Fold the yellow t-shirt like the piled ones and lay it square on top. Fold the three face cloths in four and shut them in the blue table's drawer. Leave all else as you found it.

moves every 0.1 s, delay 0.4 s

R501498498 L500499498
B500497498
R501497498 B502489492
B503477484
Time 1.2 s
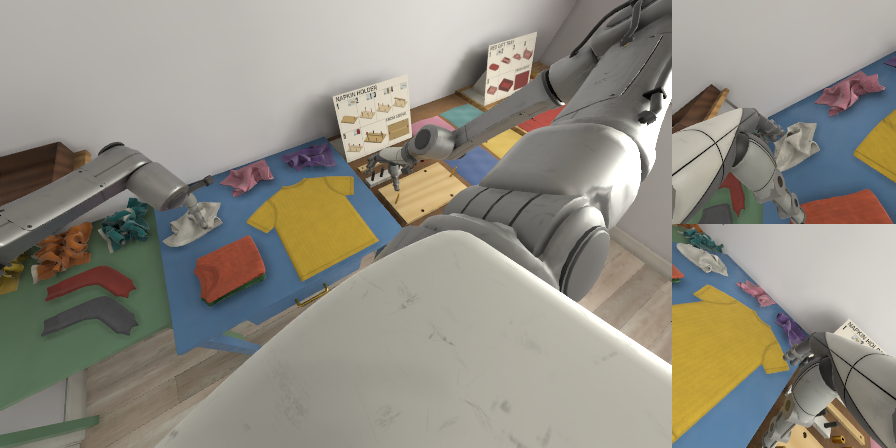C558 R540645388500600500430500572104t509490633i525612635m507613635r489613631e607529341 L395639349500600500570500428104t509510633i525388635m506387635r489387631e375564254 E456557

B504466477
B505457471
B506450466
B506446462
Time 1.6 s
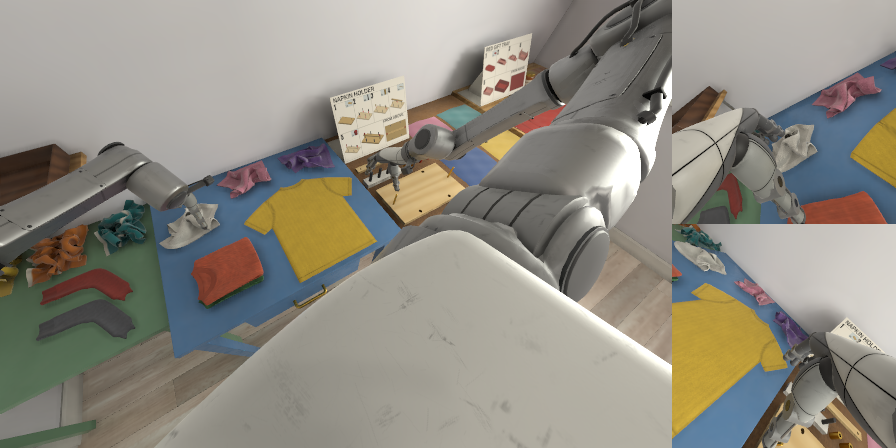C558 R541644389500600500430500572104t509490633i525612635m507613635r489613631e607529342 L395639350500600500570500428104t509510633i525388635m506387635r489387631e376564254 E456557

B505444461
B505445462
B505449465
B505455468
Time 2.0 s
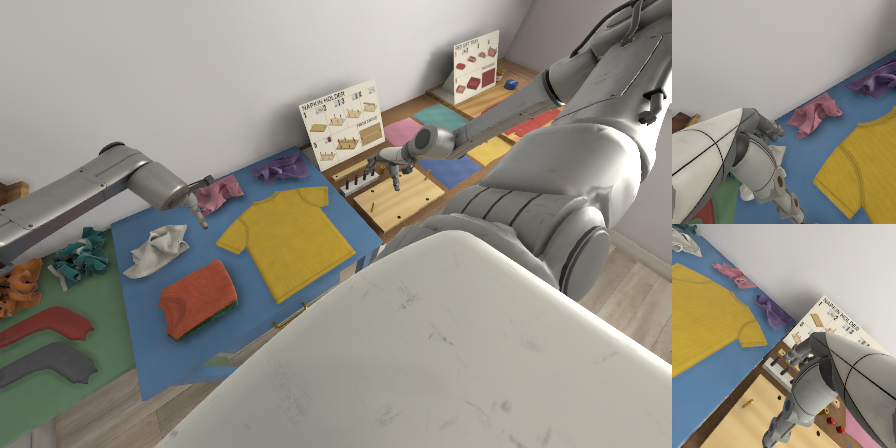C558 R540645388500600500430500572104t509490633i525612635m507613635r489613631e604529340 L395639350500600500570500428104t509510633i525388635m506387635r489387631e374564250 E456557

B504463473
B503473481
B502484489
hold
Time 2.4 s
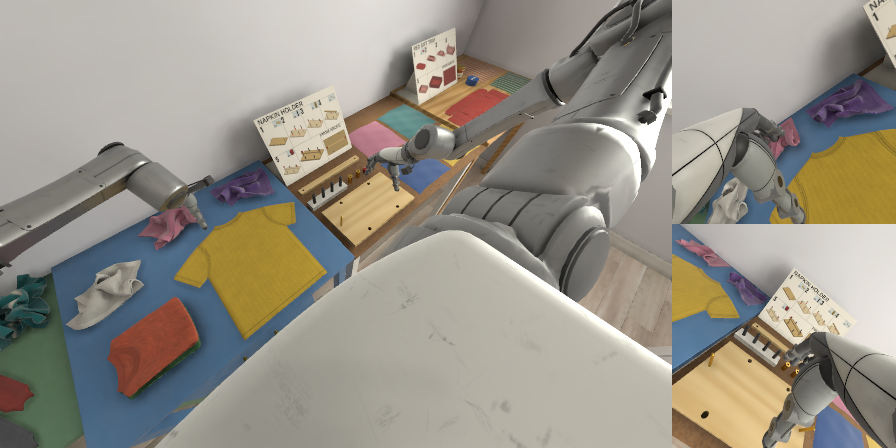C558 R540645387500600499430500572104t509490633i525612635m507613635r489613631e603529340 L394639349500600499570500428104t509510633i525388635m506387635r489387631e373564250 E456557

hold
hold
hold
hold
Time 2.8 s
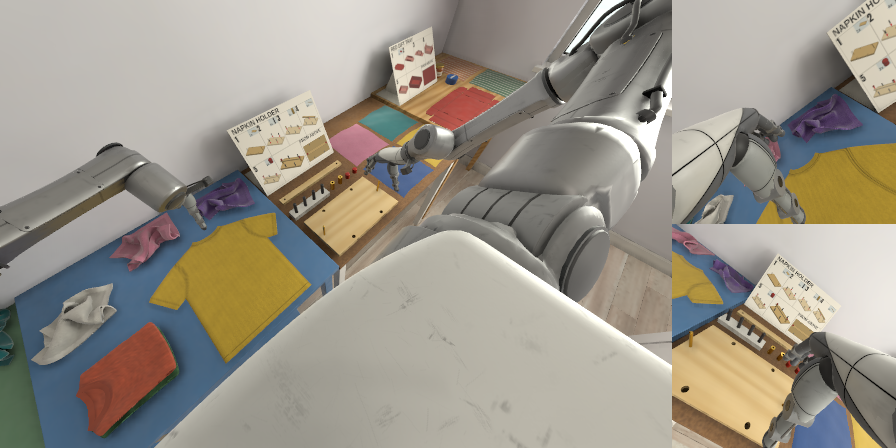C558 R539645387500600499430500572104t509490633i525612635m507613635r489613631e605528340 L394639348500600499570500428104t509510633i525388635m506387635r489387631e373564252 E456557

hold
hold
hold
hold
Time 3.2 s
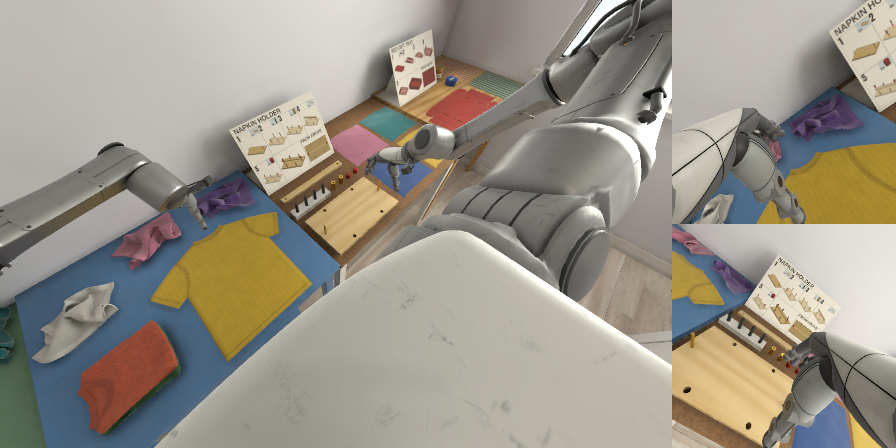C558 R540644388500600500430500572104t509490633i525612635m507613635r489613631e607529342 L395639350500600500570500428104t509510633i525388635m506387635r489387631e376564255 E456557

hold
hold
R502501499e501505500 L501502499e502504502
R501507498e500511500 L501508499e502510502
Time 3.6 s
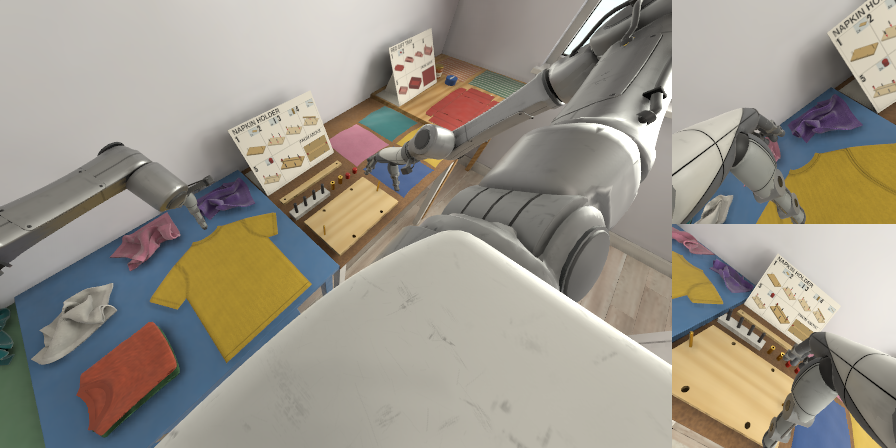C558 R540645388500600500430500572104t509490633i525612635m507613635r489613631e607529341 L394639349500600500570500428104t509510633i525388635m506387635r489387631e375564254 E456557

R501514498e500518500 L500516498e501518502
R501521498e500525501 L499522498e501524502
R500526499e501530501 L499527498e502526502
R500525499e501529501 L500526499e502526502
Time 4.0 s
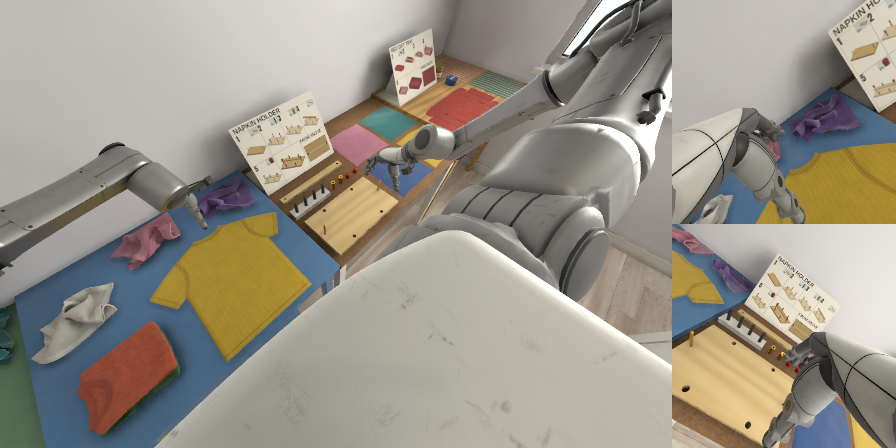C558 R540645388500600500430500572104t509490633i525612635m507613635r489613631e607529341 L395639349500600500570500428104t509510633i525388635m506387635r489387631e375564254 E456557

R501523498e501527501 L500524499e502526502
R502519498e500522500 L500519498e502522502
R501517498e500521500 L500518498e501520502
R501519498e500523500 L500520498e501522502
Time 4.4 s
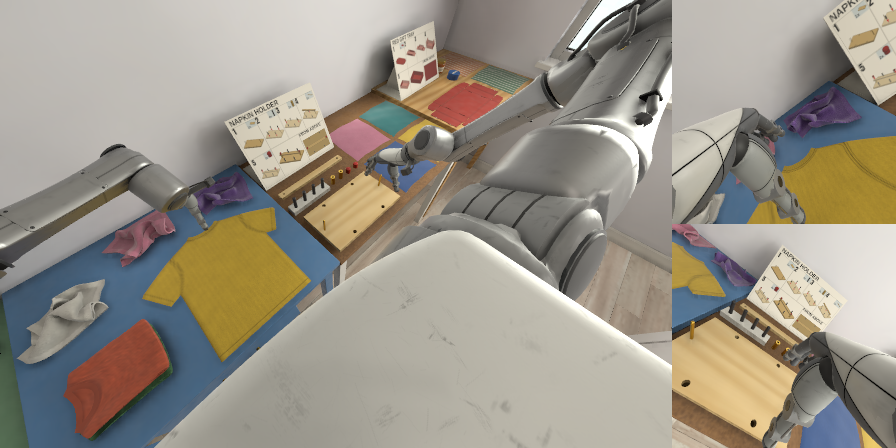C558 R540646388500600499430500572104t509490633i525612635m507613635r489613631e607529341 L395640349500600500570500428104t509510633i525388635m506387635r489387631e376563254 E456557

R500520498e500524500 L500522499e502524502
R501517498e499520500 L500518499e501522501
R501510499e499513500 L500511499e500516501
Re499506500
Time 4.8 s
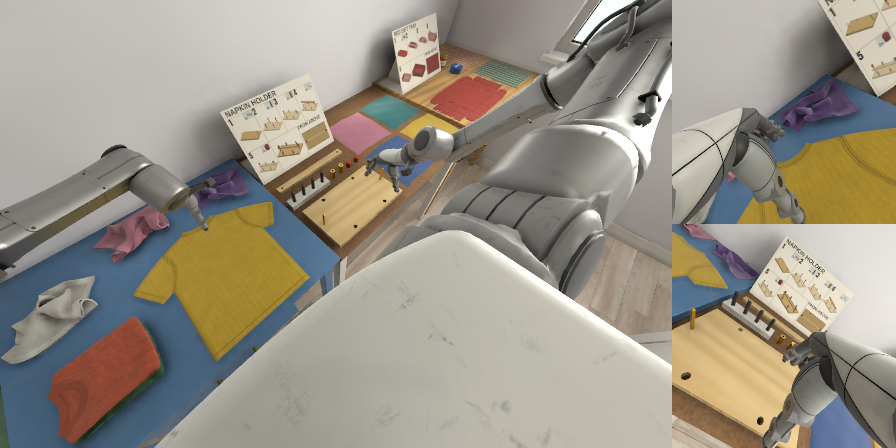C558 R540646388500600500430500572104t509490633i525612635m507613635r489613631e607529341 L394640349500600500570500428104t509510633i525388635m506387635r489387631e375563255 E456557

R502498498
hold
hold
hold
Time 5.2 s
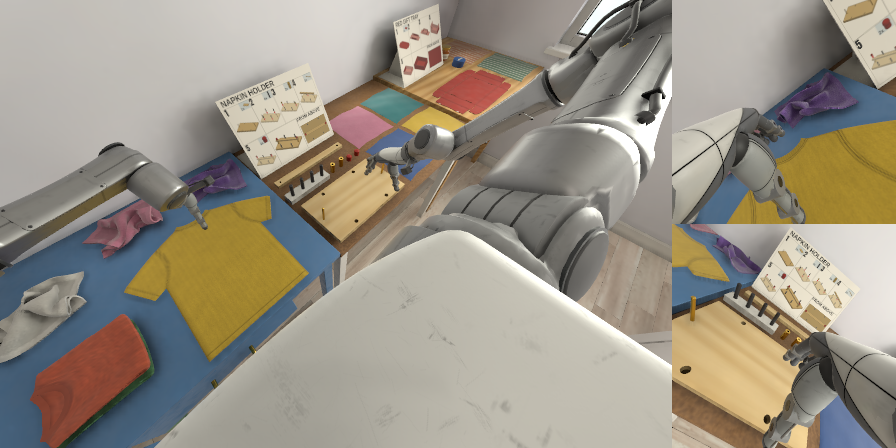C558 R540645388500600500430500572104t509490633i525612635m507613635r489613631e607529341 L394639349500600500570500428104t509510633i525388635m506387635r489387631e375563254 E456557

E504500
E523498
E553496
E588494
E614492
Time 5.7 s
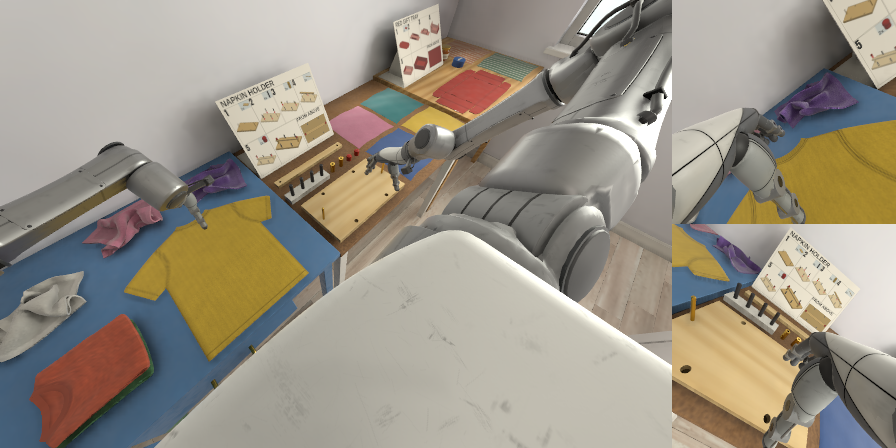C558 R540645388500600500430500572104t509490633i525612635m507613635r489613631e607529341 L394639350500600500570500428104t509510633i525388635m506387635r489387631e375564254 E456557

E625491
R500498498 E618491
E594493
E559496
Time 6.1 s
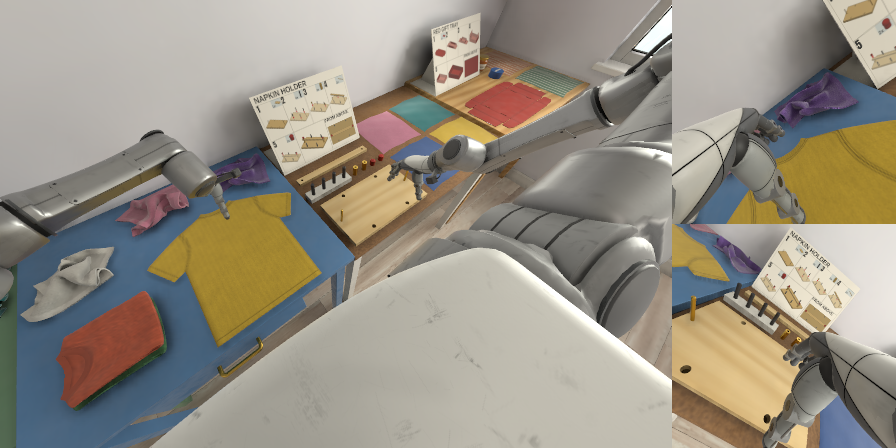C557 R566645378500600500444500583104t509490633i525612635m507613635r489613631e624529321 L416639366500600500556500417104t509510633i525388635m506387635r489387631e381564276 E466556

hold
hold
hold
hold
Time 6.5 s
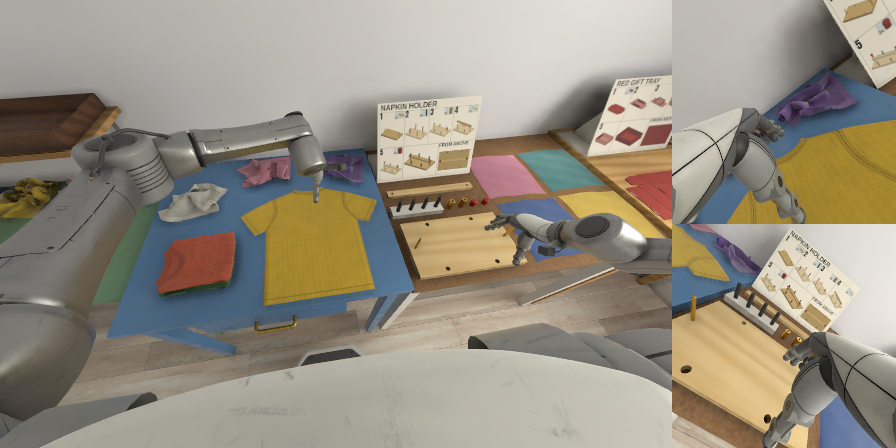C555 R628646328500600500490500600104t509490633i525612635m507613635r489613631e651530250 L490640389500600500510500400104t509510633i525388635m506387635r489387631e416565326 E494554

hold
hold
hold
L500500498499500499500
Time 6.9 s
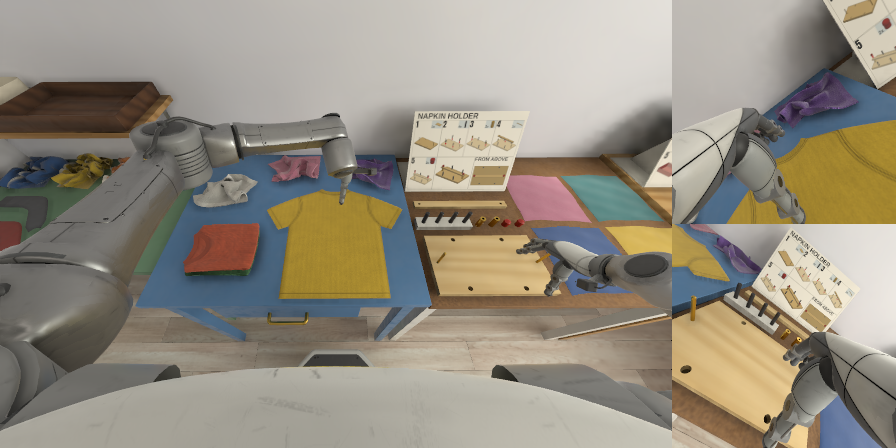C555 R637646314500600500500500600104t509490633i525612635m507613635r489613631e652530234 L506640389500600500500500400104t509510633i525388635m506387635r489387631e426565334 E500554

L503502496498500497500
L507505492496500494500
L512507489493500491500e500509498
L517508487491500487500e500509498
L522507486489499483500e500512497
L525506485488498480500e498518495
L528502486487496476500e497520494
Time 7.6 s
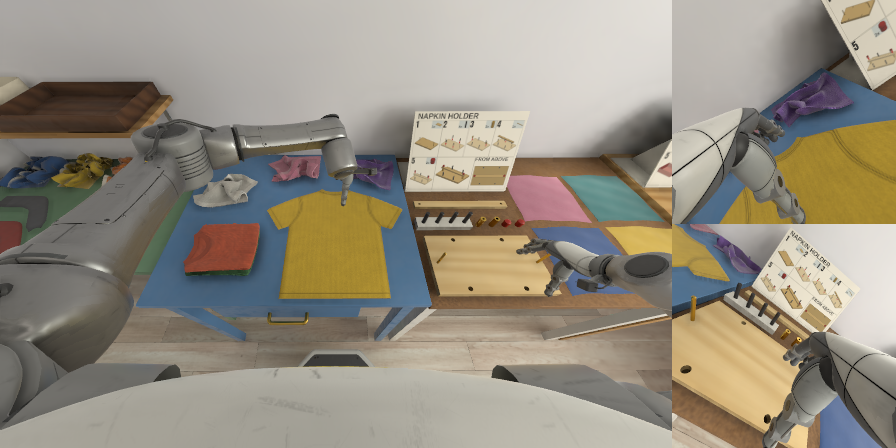C555 R637646314500600500500500600104t509490633i525612635m507613635r489613631e652530234 L508641387504600496500496400104t509510633i525388635m506387635r489387631e426566334 E500554

L530498489486493472500e497522493
L532491495485490468500e497523492
L529485503485487465500e496526490
L522478515486483462500e495529488
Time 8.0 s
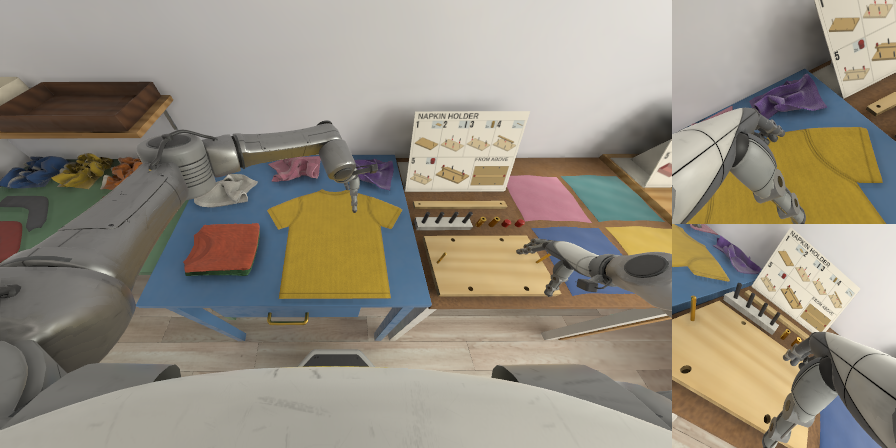C555 R637646314500600500500500600104t509490633i525612635m507613635r489613631e652530234 L519644381526595481498481402104t509510633i525388635m506387635r489387631e425571333 E500554

L512474529487477460500e494531486
L498473542487471460500e495532485
L483471553488467459500e496533483
L473468556488463458500e498531483
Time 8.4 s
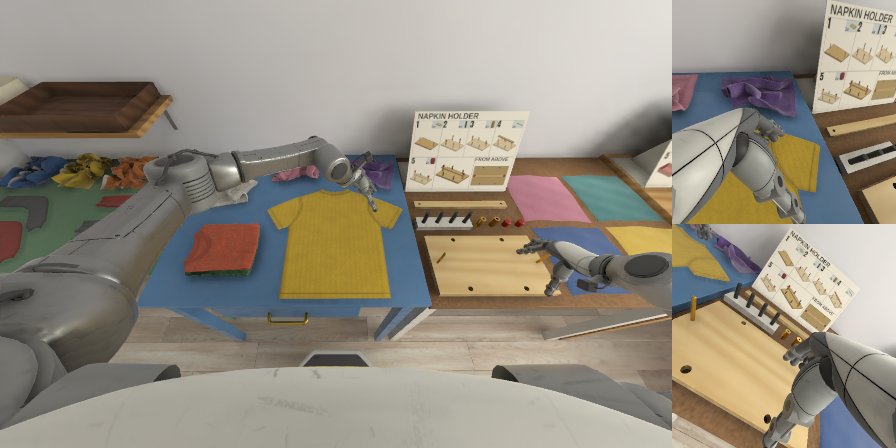C555 R637646314500600500500500600104t509490633i525612635m507613635r489613631e652530234 L534641379566569469498461408104t509510633i525388635m506387635r489387631e424580330 E500554

L469462550486461456500
L472454537483463453500e504523487
L475453524479465452500e507519489
L473466514475466453500e509517491
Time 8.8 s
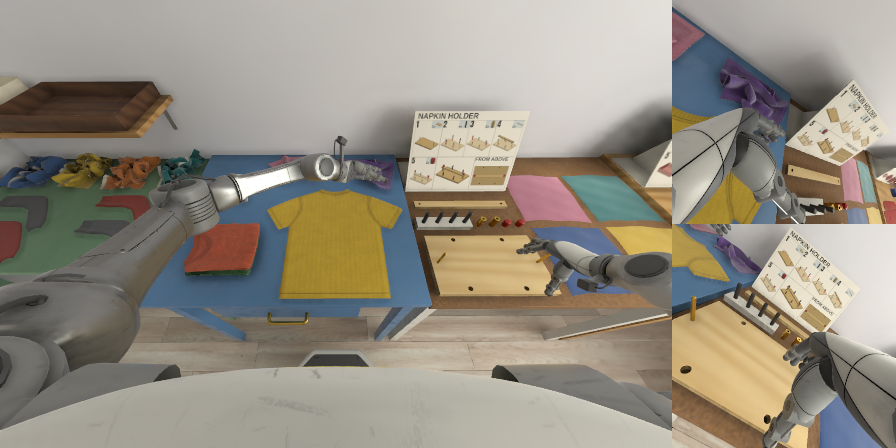C555 R637646314500600500500500600104t509490633i525612635m507613635r489613631e652530234 L536627396598517493504444417104t509510633i525388635m506387635r489387631e421592324 E500554

L468486508470466457500e509517491
L461505505466467462500
L455518503465470470500
L452525502465475477500e497503497
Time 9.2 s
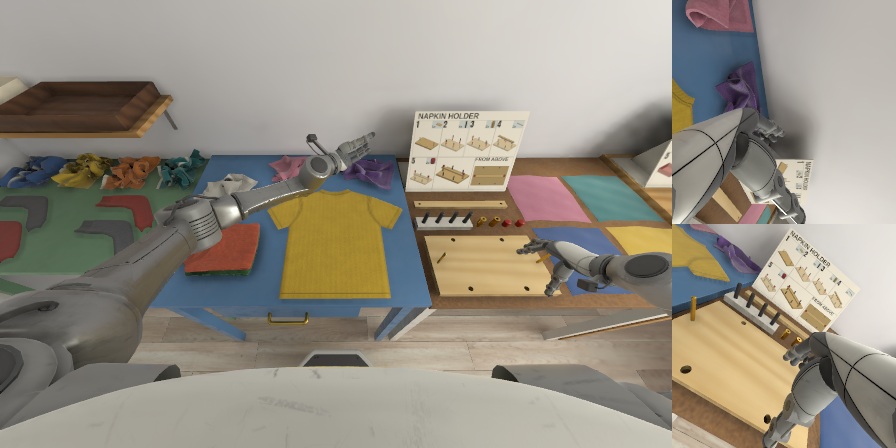C555 R637646314500600500500500600104t509490633i525612635m507613635r489613631e652530234 L524607416580461547499422437104t509510633i525388635m506387635r489387631e421600319 E500554

L453527500466480482500e492499498
L455527495466484484500e489496500
L456529489466485483500e485494500
L455532485465483481500e482493499
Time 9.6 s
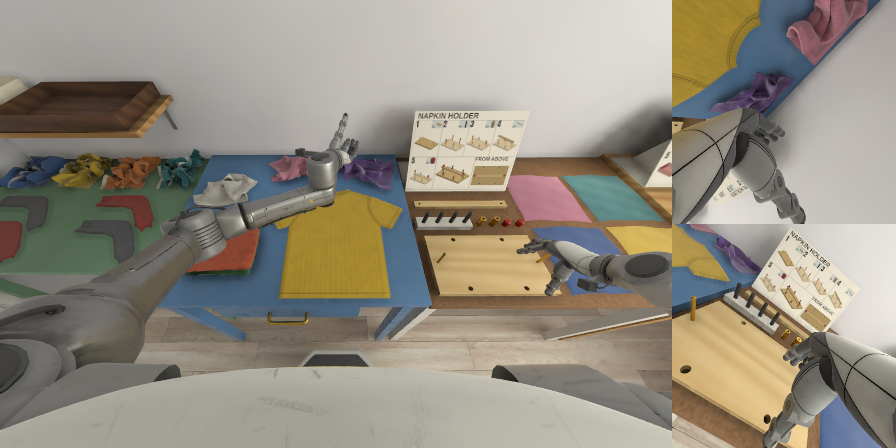C555 R637645315500600500500500600104t509490633i525612635m507613635r489613631e652530234 L506607421525466591474407472104t509510633i525388635m506387635r489387631e421605316 E500554

L451534482464480480500e479491498
L448532479465477478500e476490497
L450527475466475478500e474490496
L455521472467475479500e475490495
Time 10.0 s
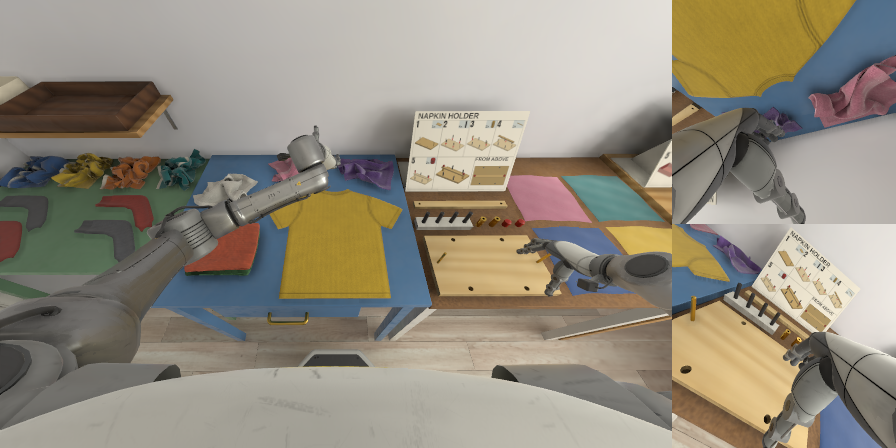C555 R637645314500600500500500600104t509490633i525612635m507613635r489613631e652530234 L486622420498512599454412509104t509510633i525388635m506387635r489387631e415604315 E500554

L462514471469476480500e477490495
L470506471472478482500e479490495
L476500471474481484500e481490496
L480496473476483485500e483490496
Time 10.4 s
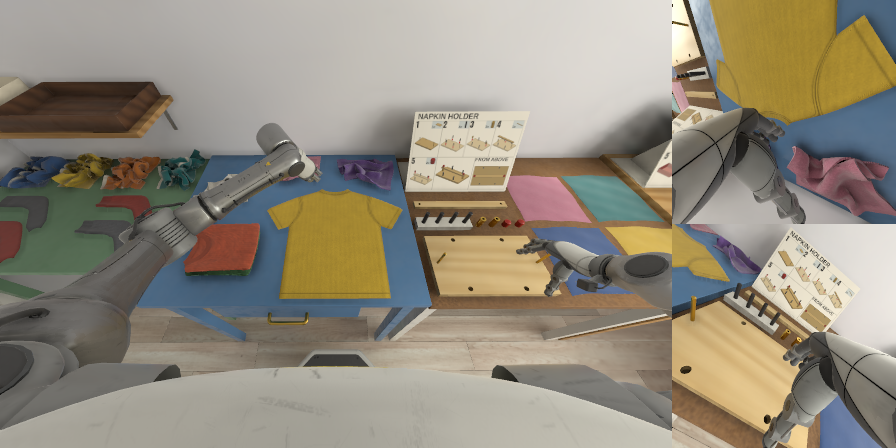C555 R637646314500600500500500600104t509490633i525612635m507613635r489613631e652530234 L465638410481561577424441528104t509510633i525388635m506387635r489387631e405601313 E500554

L483492476479485487500e485491496
L487490479482488489500e488492497
L490490482484491490500e491494498
L492490485487493492500e493495498
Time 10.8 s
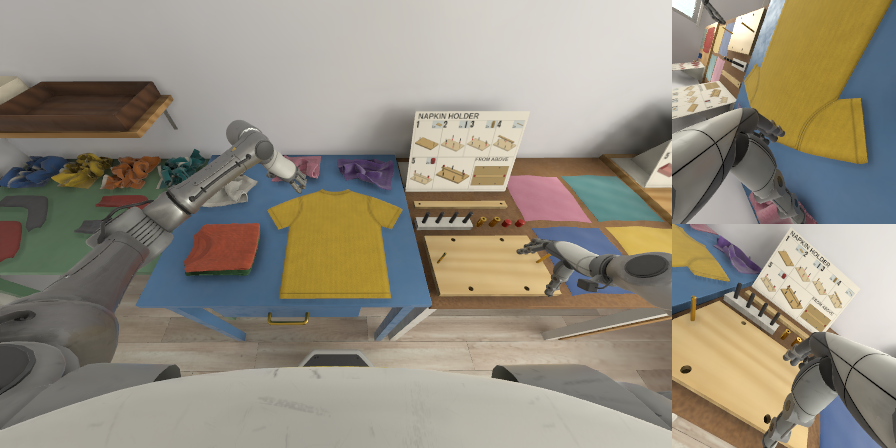C555 R637645314500600500500500600104t509490633i525612635m507613635r489613631e653530234 L452643397482590540405473519104t509510633i525388635m506387635r489387631e395597310 E500554

L494491488490494494500e495496499
L495493492493496496500e497496500
L497496495496498498500
L499498497498499499500
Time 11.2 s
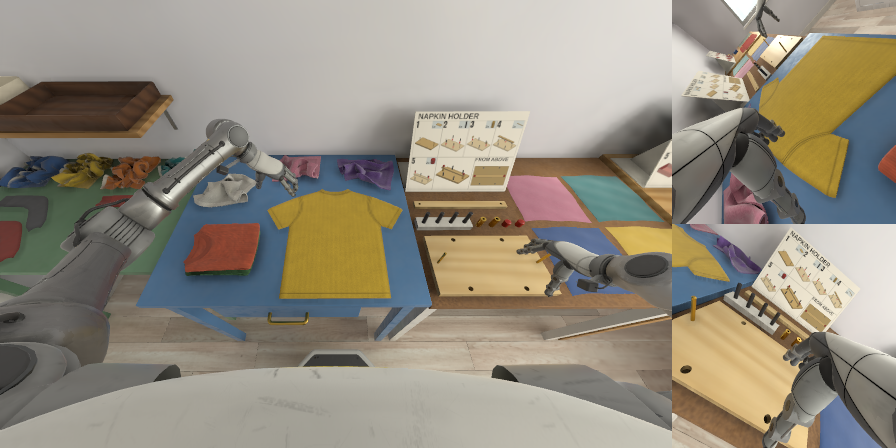C555 R637645315500600500500500600104t509490633i525612635m507613635r489613631e653530234 L447640387494599511400493506104t509510633i525388635m506387635r489387631e389594308 E500554

hold
L499499499
hold
hold
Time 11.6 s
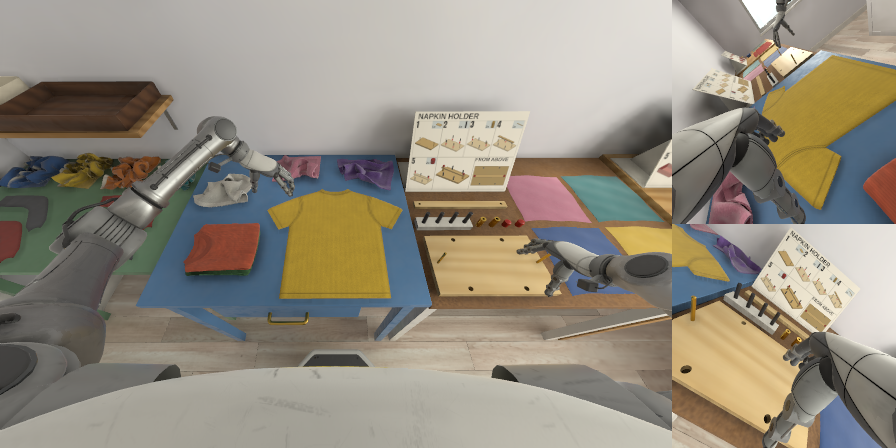C555 R637646314500600500500500600104t509490633i525612635m507613635r489613631e653530234 L446638383500600500400500500104t509510633i525388635m506387635r489387631e387593307 E500554

hold
L499499499
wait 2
L499499498
Re501504495
Re501507491
Re501508491 L499499499
Re501508491
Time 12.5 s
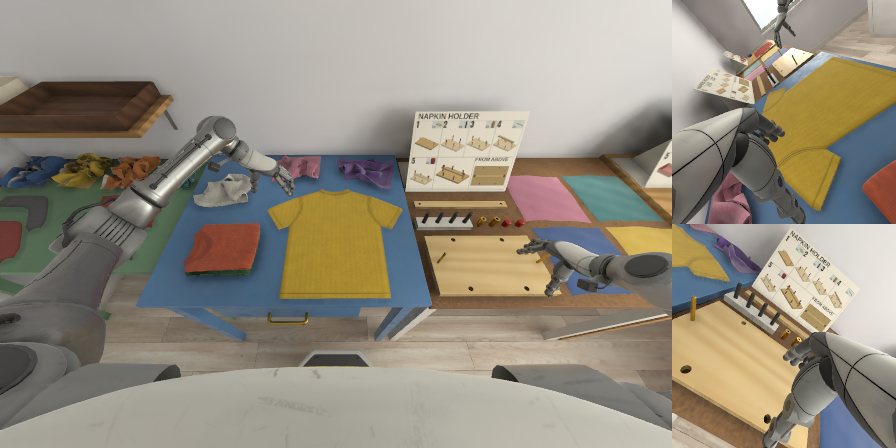C555 R637646314500600500500500600104t509490633i525612635m507613635r489613631e653530234 L446638383500600500400500500104t509510633i525388635m506387635r489387631e386593307 E500554

Re501510491
Re501511490
Re501512490
Re501513489
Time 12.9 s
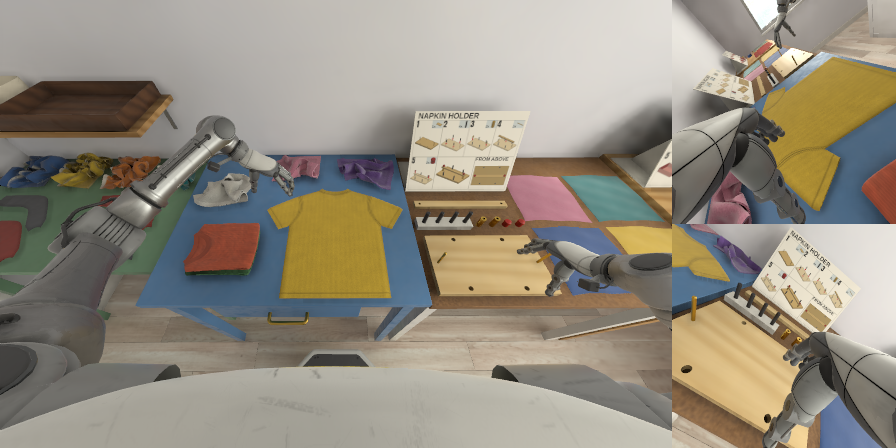C555 R637645315499600500500500600104t509490633i525612635m507613635r489613631e653532231 L446637383500600500400500500104t509510633i525388635m506387635r489387631e386593307 E500554

Re501513488
Re500516488
Re500517486
Re499521486
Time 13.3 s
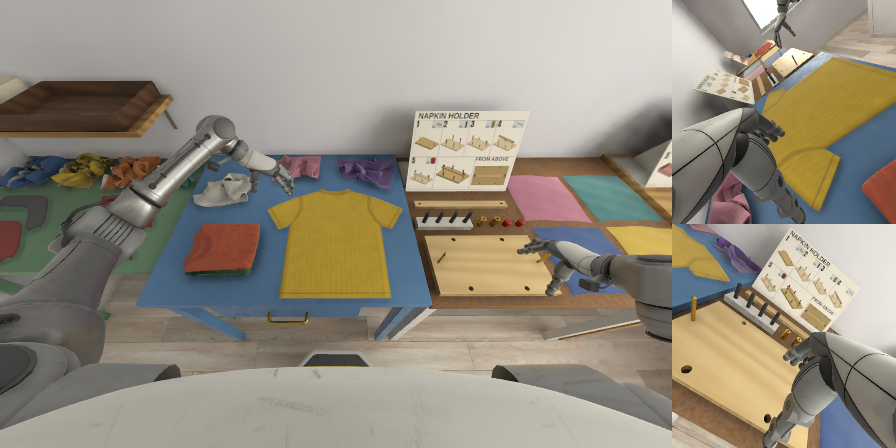C555 R638645314499600500500500600104t509490633i525612635m507613635r489613631e653536226 L446637383500600500400500500104t509510633i525388635m506387635r489387631e386593307 E500554

Re499522484
Re498528483
Re496532481
Re494537481
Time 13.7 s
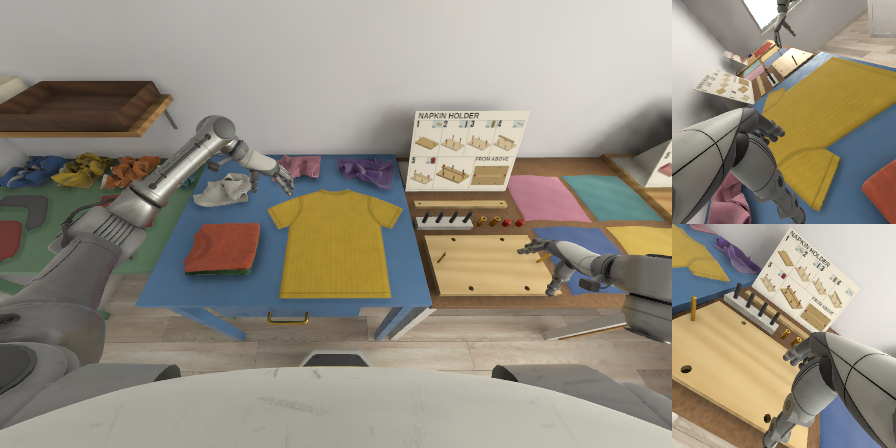C555 R638645314499600500500500600104t509490633i525612635m507613635r489613631e654542220 L446637383500600500400500500104t509510633i525388635m506387635r489387631e386593307 E500554

Re491543481
Re488548482
Re484553484
R497492499e486541488
